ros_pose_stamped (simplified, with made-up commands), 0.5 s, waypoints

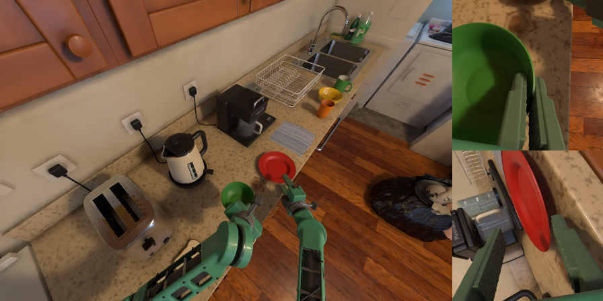R 685 -4 961, 75 56 -35, -29 -21 -93, 52. L 479 69 1035, 65 5 -75, -27 -92 -29, 6. Base. Camera 263 38 1639, 51 31 -80, 52 -86 0
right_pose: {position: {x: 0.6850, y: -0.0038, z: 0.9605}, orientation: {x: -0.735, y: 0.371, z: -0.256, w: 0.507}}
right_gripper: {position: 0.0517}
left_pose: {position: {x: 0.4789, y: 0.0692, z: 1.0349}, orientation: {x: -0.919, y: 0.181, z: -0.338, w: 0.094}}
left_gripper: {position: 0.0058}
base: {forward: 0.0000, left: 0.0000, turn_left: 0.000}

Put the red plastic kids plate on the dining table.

right_pose: {position: {x: 0.7107, y: 0.0119, z: 0.9499}, orientation: {x: -0.735, y: 0.373, z: -0.257, w: 0.505}}
left_pose: {position: {x: 0.4788, y: 0.0693, z: 1.0348}, orientation: {x: -0.919, y: 0.181, z: -0.338, w: 0.094}}
left_gripper: {position: 0.0005}
base: {forward: -0.0001, left: 0.0000, turn_left: 0.000}
